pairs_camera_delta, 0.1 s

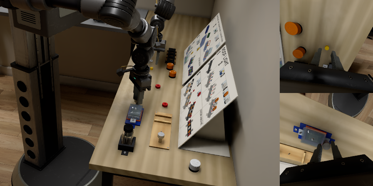R -8 26 1284, -9 84 54, -42 -53 74, 30. L 68 -167 1610, -9 84 54, -99 -15 8, 32. Base. Camera 773, 9 -84 -54

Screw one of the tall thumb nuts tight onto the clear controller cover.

R: position x=-1 y=+0 z=+0 rotation rx=+2.7 ry=-23.8 rz=-15.4 | L: position x=+0 y=+0 z=+0 rotation rx=+0.1 ry=+0.0 rz=+0.0 | base forward=+0 left=+0 turn_left=+0.0
